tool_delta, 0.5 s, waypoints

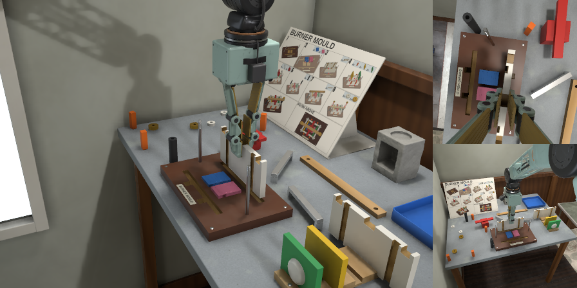R 61 454 892, 0 100 0, 90 0 43, 13. Base. Camera 571, 0 45 89, 100 0 0

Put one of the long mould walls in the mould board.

R500500513501500500487
